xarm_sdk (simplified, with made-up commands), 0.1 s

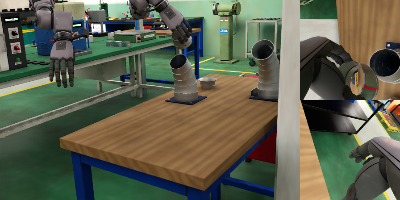R 622 -2 214, 0 0 -100, 100 0 0, 96, tips 15 -12 123, 26 105 124, 5 106 125, -16 106 122, -40 102 103. L 314 445 308, -54 46 -70, -84 -34 43, 67, tips 16 -5 125, 24 -85 125, 5 -89 125, -14 -83 122, -35 -81 110. Base. Camera 1900 172 485, -96 8 -28, 10 99 -5
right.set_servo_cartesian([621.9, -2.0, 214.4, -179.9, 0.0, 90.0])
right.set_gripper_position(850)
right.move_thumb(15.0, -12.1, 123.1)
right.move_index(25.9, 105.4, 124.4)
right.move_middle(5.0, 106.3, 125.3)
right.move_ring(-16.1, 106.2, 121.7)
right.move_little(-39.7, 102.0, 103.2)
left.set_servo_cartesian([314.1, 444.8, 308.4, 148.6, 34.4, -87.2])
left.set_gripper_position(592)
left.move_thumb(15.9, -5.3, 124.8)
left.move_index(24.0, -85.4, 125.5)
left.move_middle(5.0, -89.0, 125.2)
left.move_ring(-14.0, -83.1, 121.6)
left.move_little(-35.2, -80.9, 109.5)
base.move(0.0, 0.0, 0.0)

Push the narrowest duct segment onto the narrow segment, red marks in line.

right.set_servo_cartesian([622.8, 0.6, 215.0, -180.0, 0.0, 90.0])
left.set_servo_cartesian([315.0, 446.9, 310.7, 148.7, 34.6, -87.2])
left.set_gripper_position(459)
left.move_thumb(14.9, -39.3, 119.8)
left.move_index(23.0, -65.4, 123.5)
left.move_middle(5.0, -77.2, 123.4)
left.move_ring(-14.1, -78.7, 121.7)
left.move_little(-35.6, -80.8, 109.5)
base.move(-5.2, -10.8, -1.9)
